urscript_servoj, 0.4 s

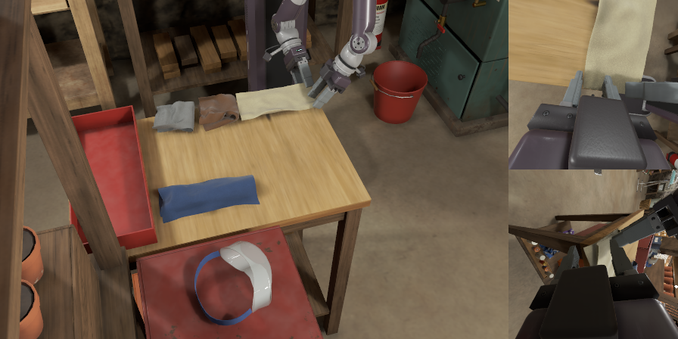R joints -34 69 47 87 21 -77 -80, 404 -53 801, 81 12 -58, 57 9 81, 60. L joints -14 65 48 35 58 42 -123, 494 -51 822, -3 -58 -82, -100 0 4, 39. Torso joints 816. Base. Camera 1676 -502 1874, -66 14 -74, 24 97 -3
servoj([-0.5952, 1.2129, 0.8263, 1.5241, 0.3739, -1.3421, -1.3982]) # right
rq_move(92) # right
servoj([-0.2483, 1.1325, 0.8319, 0.6030, 1.0194, 0.7258, -2.1495]) # left
rq_move(149) # left
set_torso([0.816])
set_base([0.000, 0.000, 0.0000])

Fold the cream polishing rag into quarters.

servoj([-0.2541, 1.1516, 0.8213, 0.5925, 1.0202, 0.7243, -2.1442]) # left
set_base([0.000, 0.000, -0.0001])
